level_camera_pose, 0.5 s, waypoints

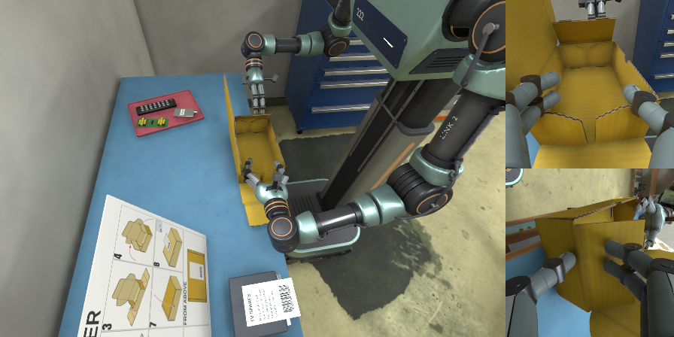R 53 571 661, 12 58 -80, 8 -81 -58, 30, tips 0 -24 146, 12 24 147, -12 22 147. L 67 583 439, -17 16 97, 98 14 15, 68, tips 0 45 145, 12 -39 146, -12 -40 147. Base. Camera 662, 5 81 59, 100 -6 0
R513643415512558420508419442030t500500500i500500500m500500500 L517646360483516597598514515068t500500500i500500500m500500500 B500500500

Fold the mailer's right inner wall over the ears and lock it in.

R512644414510570429510428431031i500499500m500501499 L517646359483515597598514514026t500474496i500517498m500517498
